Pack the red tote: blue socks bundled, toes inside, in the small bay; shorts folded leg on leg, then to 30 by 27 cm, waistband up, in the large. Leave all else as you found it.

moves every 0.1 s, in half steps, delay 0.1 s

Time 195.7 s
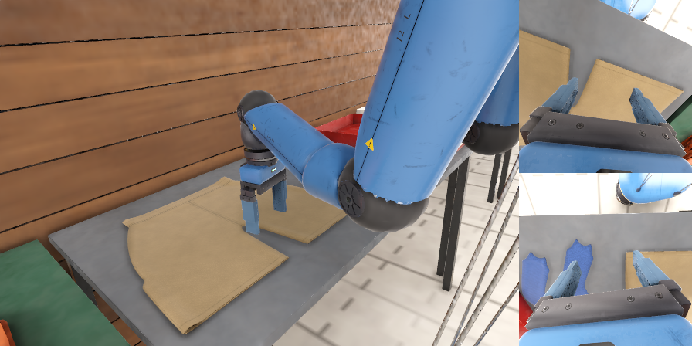C521 R585579481500600500444500417094e604543407 L497585411500600500444500417094e531538339

hold
R513494506505502503500 L497492501503502504500
R533484520513504504500 L494478504506504510500
R551476529519506507500 L493466505511506514500
R562470537524508509500 L490458506515508519500
R571466541529510509500 L488454506516510521500
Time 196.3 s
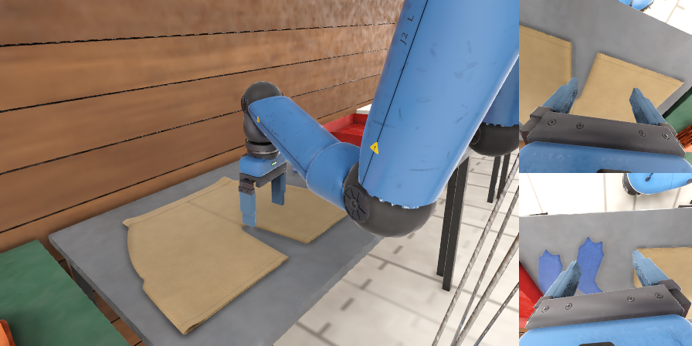C521 R595574487495599514440508421094e605543404 L495578412490599508440501420094e533539336

R575462543531510510500 L488452507516512521500
R574462544531510510500 L487452509516510521500
R572464544531510510500 L487452509516510521500
R565468540527510509500 L489458508515510519500
R555472533523508507500 L492464507513508515500
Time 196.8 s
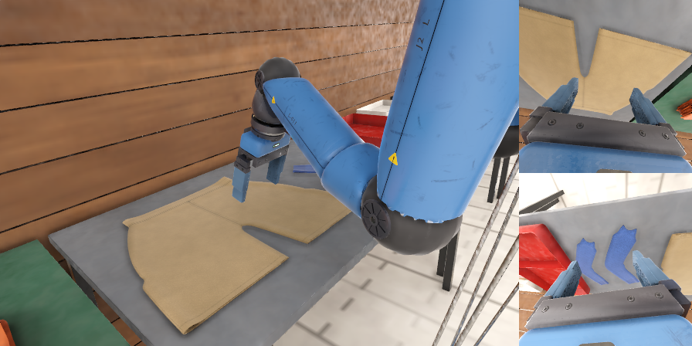C521 R615565499488591541431522431094e606543403 L491565414473593525432500427094e536541331

R536480522515506505500 L494476504508504511500
hold
R502498501
hold
R500500500500500500460 L500500500500500500460
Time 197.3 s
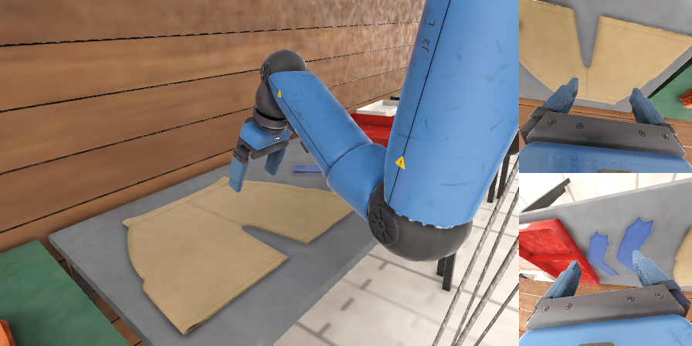C521 R619562501487587547429525434094e606543404 L491563415469591529431500428094e537541330

R500502504499496497460 L494500499498502499460
R498504513498488495460 L483502498496506498460
R495504520498482495500 L473504500495510497500
R493506523498480495470 L469506500493512497460
R493508528497476492500 L463508498493512497500
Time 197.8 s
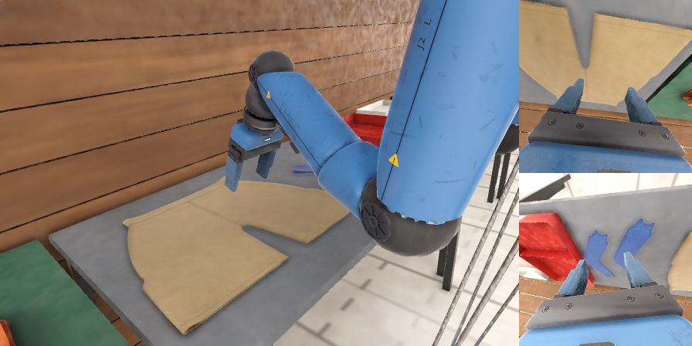C521 R619563505485588544438527426054e607543409 L485563414473592528426498433061e534540332

R494508531497474492500 L461508499493514497500
R494508531497472492500 L459508498491516496500
R494508531495470491500 L456508499491516496500
R494508535496468489500 L454508498490516497500
R493508537496468489500 L450508498490518497500
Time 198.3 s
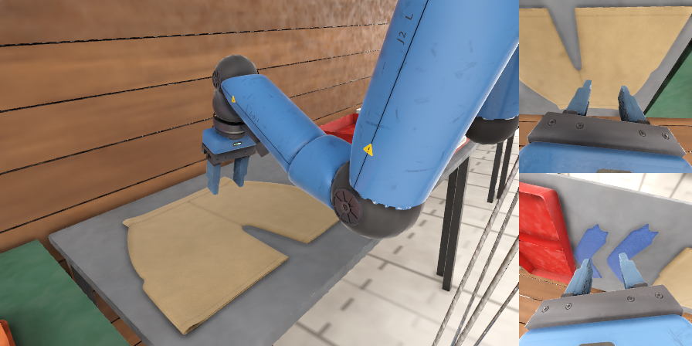C521 R617566514482591536464528411050e610541420 L474566414480595523417496445050e527538338

R493508537496468489500 L450508498489518495500
R493508537496468489500 L450508498489518495500
R493508537496466489500 L450508498488518497500
R494508535496466489500 L451510496490518497500
R494508535496468489500 L451508496491518496500
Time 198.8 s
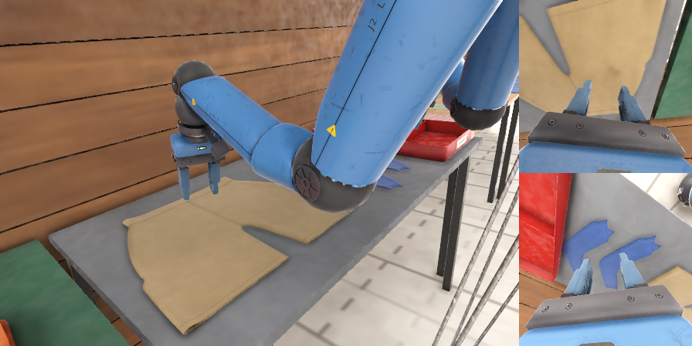C521 R615569524481595526496526404050e612537434 L460569414488598516408495461050e517532345

R494508535497470492500 L453508497491516496500
R495508533497470492500 L454508498490516497500
R496508531498472490500 L457508497490516497500
R497506530498474490500 L460506496491514496500
R497506525497476492500 L463504498493512497500
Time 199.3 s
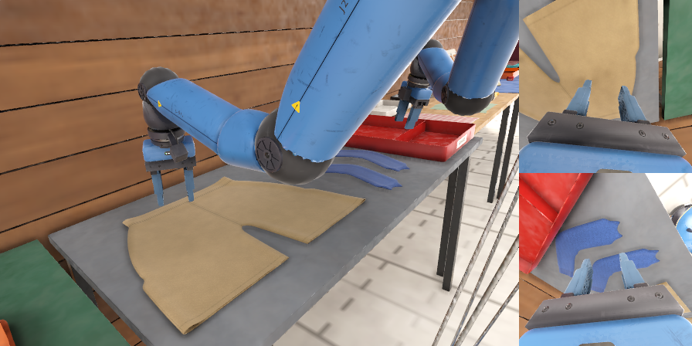C521 R614571534483597518526522406050e612531446 L447571413494599508403496476050e506525352

R498504523496478494500 L468504498494512499500
R499504521498482495500 L472504498494510499500
R500502513500488496500 L480502499496506498500
R500500504
hold
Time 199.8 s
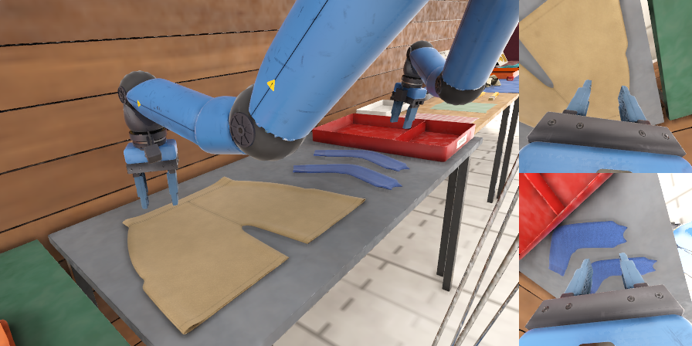C521 R614572538485598514540519410050e612528451 L441572413496600505401497483050e500519355

hold
hold
hold
R498500499
hold
hold
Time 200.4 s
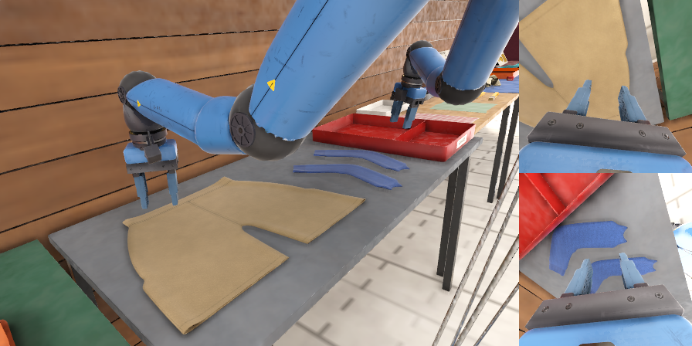C521 R613572538485598514539519410050e612528451 L441572413496600505401497483050e501520355

R499500497 B501499499
R495500496 B501498499
R495500496 B501497499
R495500496500498500500 B501497498
R494500495 B501497498
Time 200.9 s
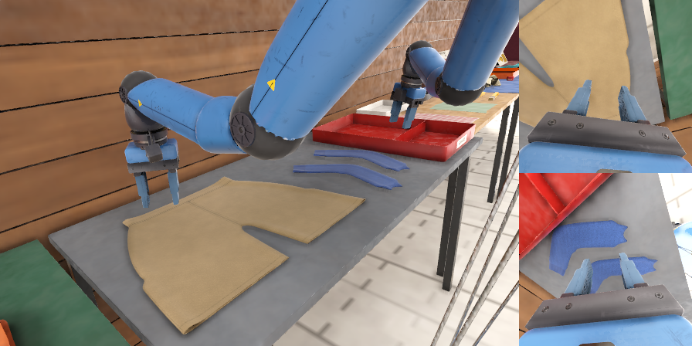C521 R613572538485598514539519410050e612528451 L442572415496600505401497484050e501520356

R493500492 B501496498
R492498489 B501496498
R491500491 B502496497
R491500491500498500500 B502495497
R489498490 B502494496
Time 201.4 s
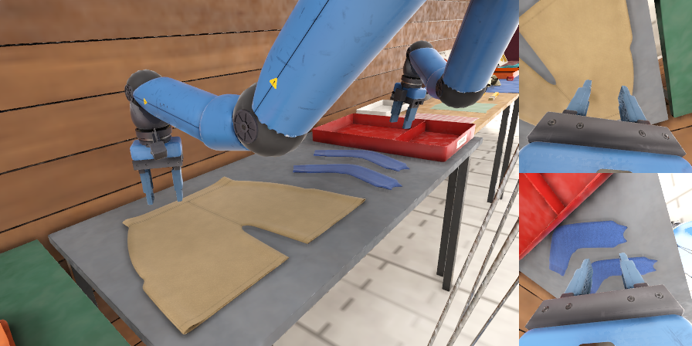C521 R613572538485598515539519410050e613530451 L443572419496600505401497484050e502520360

R487500489 B502494496
R488502488500498500500 B503494496
R485500486 B503493496
R485498486500498500500 B502493496
R485500486 B502492496
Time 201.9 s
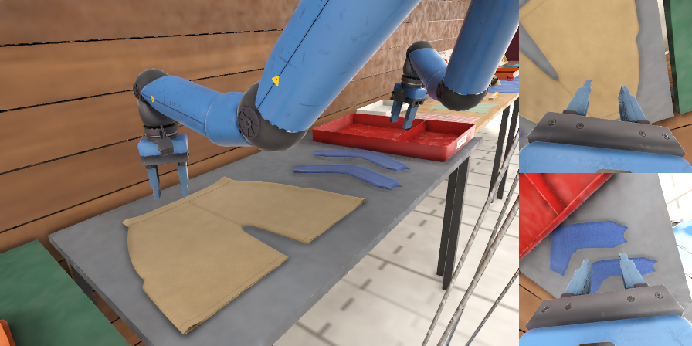C521 R613572538486598515539519410050e614532452 L445572425496600505401497486050e503520365

R484500483499498502500 B503492495
R484498483 B504492495
R482500482500498500500 B504491495
R480500482500496500500 B503490494
R480500482 B503490494
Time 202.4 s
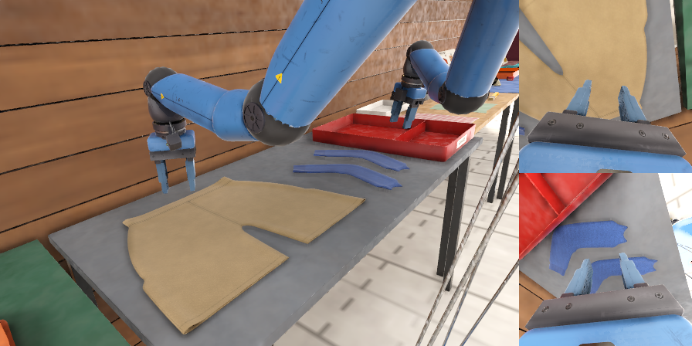C521 R613572538485598515539520410050e615534452 L448572433496600505401497488050e505520371

R480500482500498500500 B504490494
R479500479500498500500 B504490494
R478500481500498500500 B504489493
R477500478500496500500 B504489493
R477500478 B504488493
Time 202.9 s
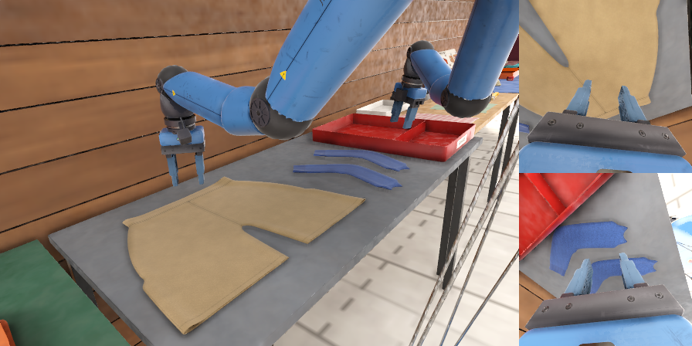C521 R614572538485598515539520410050e617536452 L452572442496600505401497490050e507520380

R475500477499498502500 B504488493
R475500477499496502500 B505488493
R474500476500496500500 B505488493
R473500474 B505487492
R472500475498498499500 B505487492
